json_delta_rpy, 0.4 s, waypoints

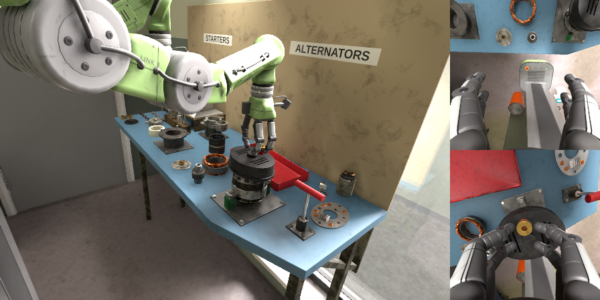R 549 -46 189, 0 0 -100, -26 -97 0, 31, tips 18 -24 147, 18 23 147, -18 23 146, -18 -23 147. L 355 159 299, 0 0 -100, 0 -100 0, 126, tips 18 74 147, 18 -74 147, -18 -74 147, -18 74 147. Base. Camera 68 -541 500, 54 72 -43, 81 -58 4

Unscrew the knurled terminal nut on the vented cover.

{"right": {"position": {"x": 10.9, "y": 12.1, "z": 1.0}, "rotation": {"roll": 0.3, "pitch": 0.3, "yaw": -53.7}, "thumb": {"thumb_x": -0.1, "thumb_y": 0.2, "thumb_z": 0.0}, "index": {"index_x": 0.0, "index_y": 0.1, "index_z": -0.1}, "middle": {"middle_x": 0.0, "middle_y": 0.3, "middle_z": 0.1}, "ring": {"ring_x": 0.0, "ring_y": 0.1, "ring_z": -0.2}}, "left": {"position": {"x": -0.1, "y": -0.3, "z": 0.1}}, "base": {"forward": 0.5, "left": 0.1, "turn_left": 0.0}}
